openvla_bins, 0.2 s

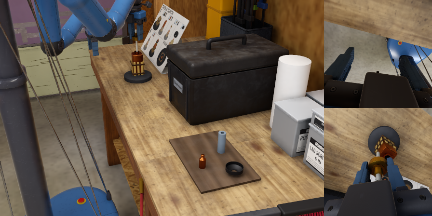R -120 -334 1711, 3 87 50, -83 -26 49, 37. L -351 -297 1876, 2 88 48, 37 44 -82, 94. Base. Camera 728, -1 -88 -47

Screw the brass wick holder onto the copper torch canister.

126 118 147 122 121 127 1 128 128 128 128 128 128 255 128 128 128
